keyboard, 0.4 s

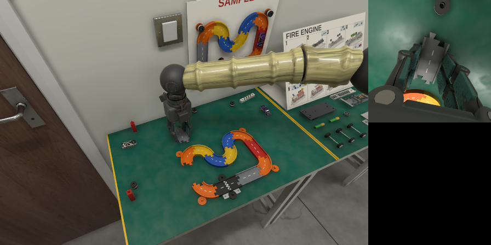R -43 561 492, 0 100 0, 90 0 44, 40. Base. Camera 583, -4 72 69, 100 5 0

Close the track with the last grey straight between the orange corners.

> d15 r36 s59 k1 e1 x4
